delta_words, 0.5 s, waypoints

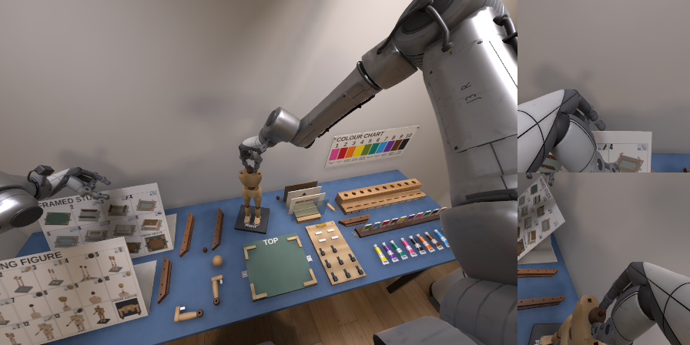R -30 465 539, 0 100 -1, -77 1 63, 10, tips 16 32 134, 17 69 135, 7 48 68, -11 45 61. L -505 463 430, 51 82 27, 49 -2 -87, 34, tips 13 -16 134, 17 -86 136, 7 -47 80, -11 -43 71. Base. Head -13 42. Camera 804, 0 67 74, 100 0 0

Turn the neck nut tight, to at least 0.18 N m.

R right 0 tipaway 1 cw 27 close 10t501513497i501489497m500500500r500502500 L left 1t500501500i501500500m500500500r500500500 B500500500 E500500
